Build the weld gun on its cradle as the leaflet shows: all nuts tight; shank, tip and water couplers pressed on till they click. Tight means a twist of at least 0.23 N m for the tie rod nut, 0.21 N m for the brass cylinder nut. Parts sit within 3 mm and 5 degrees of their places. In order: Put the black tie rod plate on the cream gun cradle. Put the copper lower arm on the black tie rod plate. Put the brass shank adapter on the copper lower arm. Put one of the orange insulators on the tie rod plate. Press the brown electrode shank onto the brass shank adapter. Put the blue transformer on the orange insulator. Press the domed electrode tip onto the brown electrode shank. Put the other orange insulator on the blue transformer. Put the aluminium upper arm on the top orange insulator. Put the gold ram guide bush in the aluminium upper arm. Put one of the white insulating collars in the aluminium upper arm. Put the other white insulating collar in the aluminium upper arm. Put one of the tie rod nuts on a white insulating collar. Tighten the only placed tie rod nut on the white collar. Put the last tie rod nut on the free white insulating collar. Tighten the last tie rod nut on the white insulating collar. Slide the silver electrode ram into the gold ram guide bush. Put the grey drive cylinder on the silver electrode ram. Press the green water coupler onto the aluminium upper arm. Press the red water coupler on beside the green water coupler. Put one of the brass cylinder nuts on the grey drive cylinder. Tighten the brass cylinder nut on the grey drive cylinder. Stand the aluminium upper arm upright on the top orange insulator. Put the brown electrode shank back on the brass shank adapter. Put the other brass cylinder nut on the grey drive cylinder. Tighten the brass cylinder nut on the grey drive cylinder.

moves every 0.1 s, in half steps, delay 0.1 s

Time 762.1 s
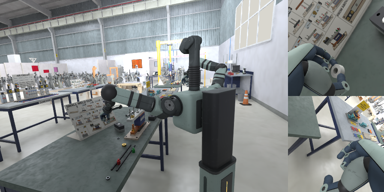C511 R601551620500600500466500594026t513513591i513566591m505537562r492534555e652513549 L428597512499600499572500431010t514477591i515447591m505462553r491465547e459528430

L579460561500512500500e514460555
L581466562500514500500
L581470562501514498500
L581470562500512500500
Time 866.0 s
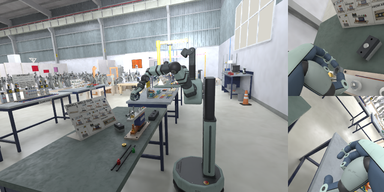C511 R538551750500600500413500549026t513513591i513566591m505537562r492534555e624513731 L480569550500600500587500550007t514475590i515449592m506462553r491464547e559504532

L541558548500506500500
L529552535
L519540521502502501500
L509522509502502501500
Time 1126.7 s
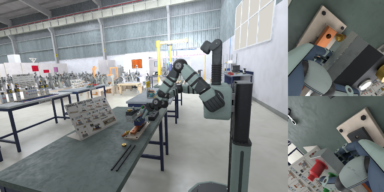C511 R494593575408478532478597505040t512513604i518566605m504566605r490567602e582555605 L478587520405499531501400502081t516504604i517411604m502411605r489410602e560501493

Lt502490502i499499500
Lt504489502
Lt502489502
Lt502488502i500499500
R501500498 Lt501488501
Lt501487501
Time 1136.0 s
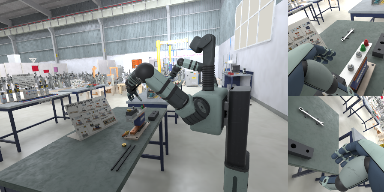C511 R556550610500600500433500574040t512513604i518566605m504566605r490567602e631512564 L482558520544582536564500423081t512510603i517410604m503411605r489410602e500506415

B509568469
B509565470
B508562471
B507558474
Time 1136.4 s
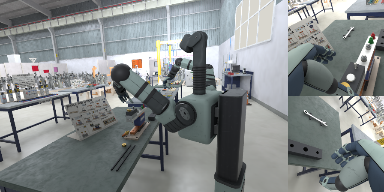C511 R550550591500600500440500580040t512513604i518566605m504566605r490567602e621512539 L468558509547582532556500417081t512510603i517410604m503411605r489410602e476506403

B507553476
B506548478
B505541481
B504534484
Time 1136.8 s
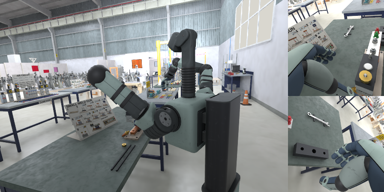C511 R544550577500600501446500584040t512513604i518566605m504566605r490567602e611512519 L456558501550582528549500413081t512510603i517410604m503411605r489410602e456506395

B503527487
B502520491
B501512495
hold
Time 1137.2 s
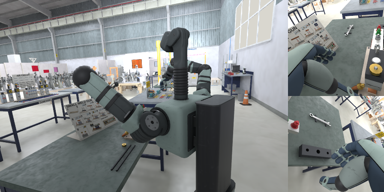C511 R541550570500600501450500587040t512513604i518566605m504566605r490567602e605512510 L450558497551582526546500411081t512510603i517410604m503411605r489410602e446506392

hold
hold
hold
hold
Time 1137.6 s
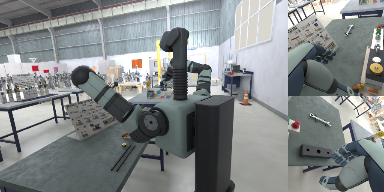C511 R541551570500600500450500587040t512513604i518566605m504566605r490567602e604512509 L450558497551582526546500411081t512510603i517410604m503411605r489410602e445506391

hold
hold
hold
hold
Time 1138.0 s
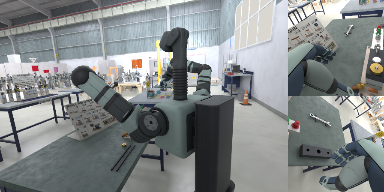C511 R541550570500600500450500587040t512513604i518566605m504566605r490567602e604512509 L450558497551582526546500411081t512510603i517410604m503411605r489410602e445506391

hold
Li501501500r500502500
Lm501500500r500521501
Li502500500r501546487
Lm502500500r502549465
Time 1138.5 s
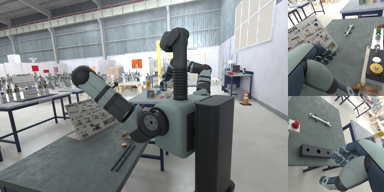C511 R541550570500600500450500587040t512513604i518566605m504566605r490567602e604512509 L450558497551582526546500411081t512510603i518411604m504411605r489417603e445506391

Lr502531455
hold
hold
Lr500500496
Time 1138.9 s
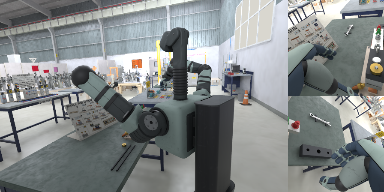C511 R541550570500600500450500587040t512513604i518566605m504566605r490567602e604512509 L450558497551582526546500411081t512510603i519411604m505411605r491466560e445506391

L499502497t500498501i500507502m500502500
L493514496501502498500t500495501i500510501m500506500
L486528497502506496500t500492501i500512501m500509500
L478544500501510494500t500490501i500511500m500510500
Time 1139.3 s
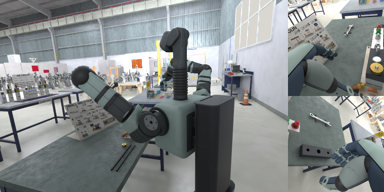C511 R541550570500600500450500587040t512513604i518566605m504566605r490567602e604512509 L449560497551582526545500411081t513509604i519417605m505413605r491466556e444506391

L472558501502512492500t500491500i501510500m500510500
L470572505503516490500t500493499i500511500m500511500
L471582508504518488500t500494499i500511500m500511500
L476584512504518488500t500493500i500505500m500511500
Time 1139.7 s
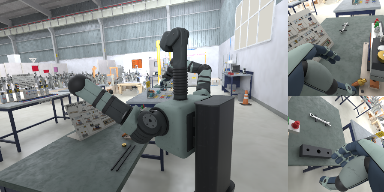C511 R541550570500600500450500587040t512513604i518566605m504566605r490567602e604512509 L444572498558578522537499407056t513497605i520431605m505426605r491466556e438515395

L481582515504518488500t500491500i500505500
L488578519504518488500t500489500m500505500
L493576523504518488500t500500499i500502500m500501500
L499572529504520488500t501490498i500507498m500508498r500500498
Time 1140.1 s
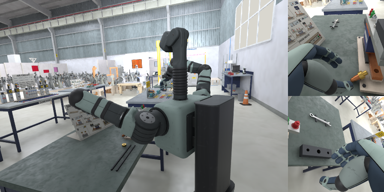C511 R541550570500600500450500587040t512513604i518566605m504566605r490567602e605512509 L440590502568572515523498403037t513487605i520439605m505437605r491466556e432531405

L504572531504520488500t500499500i500501500m500502500r501500500
L510568537504518488500t500496500
L516562538503516490500t500489498i499504499m500504499r500500499
L518552534502512492500t502476493i499511497m499511496r500500497
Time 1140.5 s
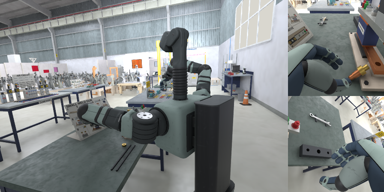C511 R541550570500600500450500587040t512513604i518566605m504566605r490567602e605512509 L441606509576565506508499400030t513483604i520441605m505441605r492466555e434550419

L517542529503506495500t500502501i500498501m500498501r500500501
L516530522i501493502m500494502r500500502
L513518514t499513503
L507508504
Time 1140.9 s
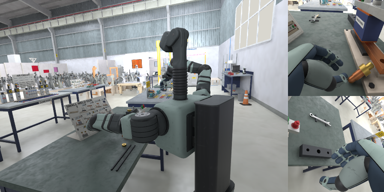C511 R541551570500600500450500587040t512513604i518566605m504566605r490567602e605512509 L444616516579562502502500400022t513476604i519442605m505442605r492466555e441565429

hold
hold
hold
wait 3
L500496496
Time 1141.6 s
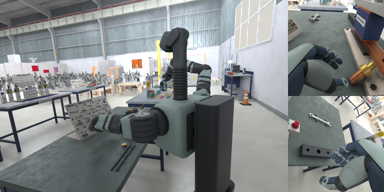C511 R541551570500600500450500587040t512513604i518566605m504566605r490567602e605512509 L445617517579562502503500400029t513481604i520440606m505440605r492466556e442566430

hold
hold
L503500495
L514506489499500497500
L526512489500498496500
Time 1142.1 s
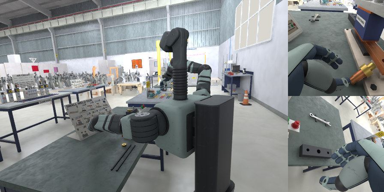C511 R541551570500600500450500587040t512513604i518566605m504566605r490567602e605512509 L445617517579562502503500400029t513481604i520440606m505440605r492466556e442566430

L527514491
L523516494
L522514496
L521514498
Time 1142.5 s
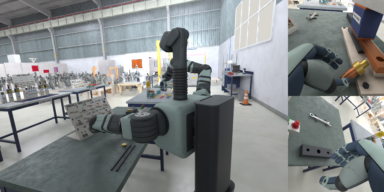C511 R541550570500600500450500587040t512513604i518566605m504566605r490567602e605512509 L450621516580560503503500400029t513481604i520440606m505440605r492466556e440565428

L517512498
L515510497
L513506496
L511506497
